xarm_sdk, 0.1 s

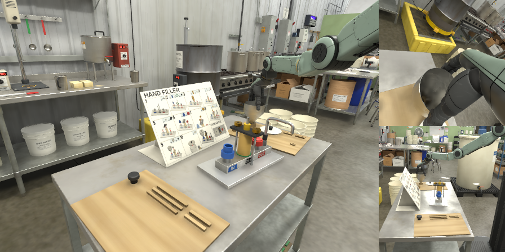R 770 -403 138, 0 0 -100, 77 -64 0, 115, tips 19 -13 147, 31 125 149, 8 125 150, -13 48 80. Base. Camera 121 613 437, 71 -60 -36, -64 -77 3
arm.set_servo_cartesian([770.5, -402.7, 138.0, -179.8, -0.2, 49.9])
arm.set_gripper_position(850)
arm.move_thumb(19.1, -13.3, 147.4)
arm.move_index(30.8, 124.8, 149.3)
arm.move_middle(8.0, 125.3, 149.7)
arm.move_ring(-13.4, 48.2, 79.6)
base.move(0.0, 0.0, 0.0)

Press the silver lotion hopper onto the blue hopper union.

arm.set_servo_cartesian([770.5, -402.6, 137.9, -179.8, -0.2, 49.9])
arm.set_gripper_position(808)
arm.move_thumb(19.1, -8.1, 148.4)
arm.move_index(30.8, 119.1, 149.4)
arm.move_middle(8.0, 120.2, 149.7)
